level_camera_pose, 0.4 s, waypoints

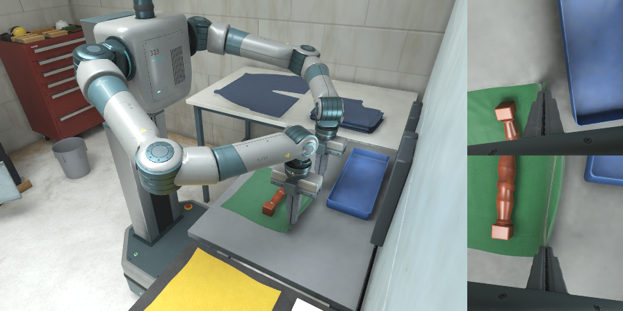R 154 660 655, 0 100 -1, 84 -1 -55, 2. L 275 659 843, 0 100 -1, 84 0 -54, 2. Base. Camera 707, -2 55 83, 100 3 0
R539665414500600499584499445002 L569665461500600499584500446002 B500500500

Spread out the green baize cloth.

R527653421509599494583489446005 L557653468509599494583489446005
